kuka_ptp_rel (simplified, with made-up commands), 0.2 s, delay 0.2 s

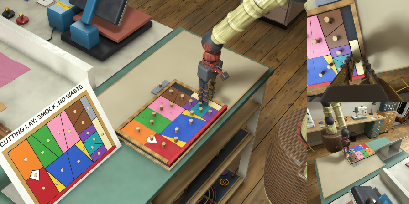R joints -10 4 39 102 0 34 16, 493 85 56, 0 0 -100, -11 -99 0, 25. Torso joints 243. Base. Camera -300 1231 1354, 50 -52 -69, -73 -69 -1

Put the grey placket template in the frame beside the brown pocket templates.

PTP_REL {A1 -0.31, A2 2.72, A3 -2.06, A4 -4.14, A5 -0.01, A6 3.55, A7 0.32}
